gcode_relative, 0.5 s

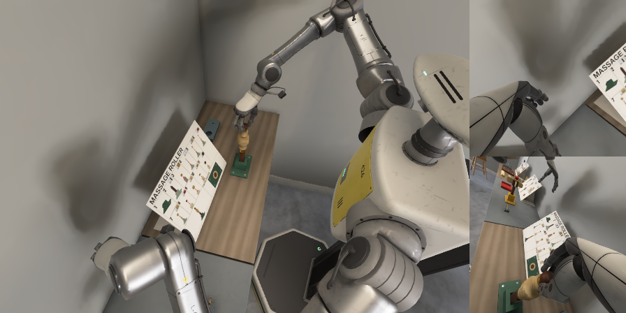R 512 -219 290, 0 0 -100, 49 87 0, 22, tips 15 31 134, 26 67 135, 7 71 135, -11 46 60. L 582 398 340, 0 0 -100, -100 0 0, 104, tips 9 10 133, 25 -112 135, 7 -113 135, -11 -113 131. Base. Camera 302 432 982, 21 -56 -80, -91 -40 4

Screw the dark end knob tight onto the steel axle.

T1 G91 G1 X-0.1 Y0.4 Z-0.3 A0.0 B0.1 C28.9 S28.4
T1 M100 (thumb) -0.8 -6.9 0.8
T1 M100 (index) 0.2 5.7 0.2
T1 M100 (middle) 0.0 6.6 0.8
T2 G91 G1 X-0.1 Y-0.3 Z0.1
